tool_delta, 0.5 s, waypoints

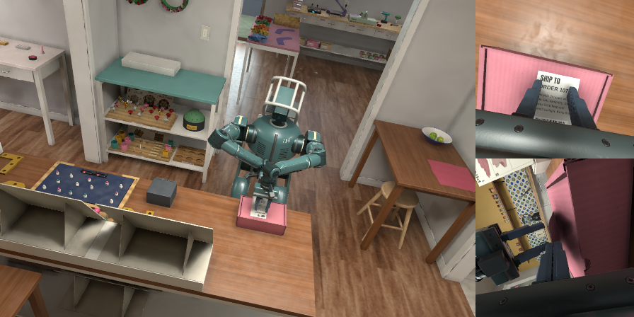R 292 1133 1226, -11 20 -97, 4 98 19, 0. L 289 1120 1136, -3 98 -18, -99 -1 13, 40. Base. Camera 1233, 9 59 80, 99 -16 0

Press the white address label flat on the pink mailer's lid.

R499507500500500500515 L495505533500501500500 B500500500
